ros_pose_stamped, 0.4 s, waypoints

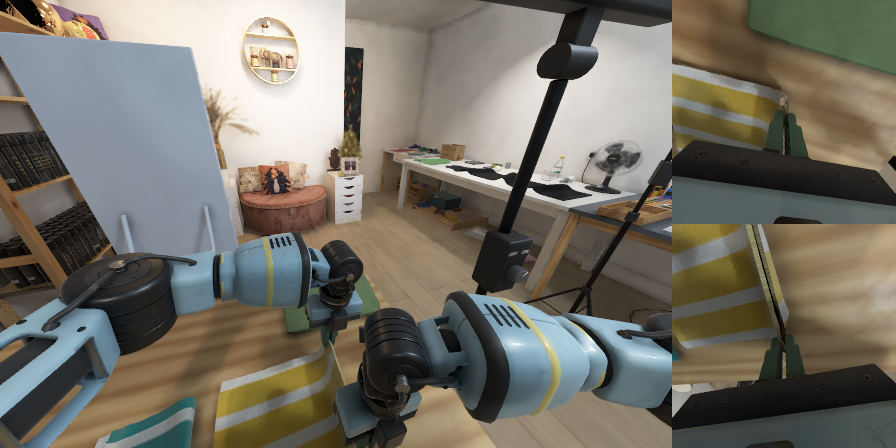R 389 -20 356, -5 11 -99, 44 -89 -12, 7. L 558 61 355, -5 12 -99, 42 -90 -13, 5. Base. Head 6 26. Camera 214 9 817, 90 9 -44, 10 -100 0
right_pose: {position: {x: 0.3886, y: -0.0201, z: 0.3565}, orientation: {x: -0.972, y: -0.226, z: 0.011, w: 0.059}}
right_gripper: {position: 0.0067}
left_pose: {position: {x: 0.5584, y: 0.0611, z: 0.3549}, orientation: {x: -0.974, y: -0.218, z: 0.010, w: 0.063}}
left_gripper: {position: 0.0047}
base: {forward: 0.0000, left: 0.0000, turn_left: 0.000}
head: {pan: 0.099, tilt: 0.452}

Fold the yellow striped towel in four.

right_pose: {position: {x: 0.3716, y: 0.0165, z: 0.3855}, orientation: {x: -0.974, y: -0.227, z: 0.003, w: 0.020}}
right_gripper: {position: 0.0063}
left_pose: {position: {x: 0.5414, y: 0.0965, z: 0.3841}, orientation: {x: -0.976, y: -0.219, z: 0.001, w: 0.023}}
left_gripper: {position: 0.0000}
head: {pan: 0.101, tilt: 0.452}
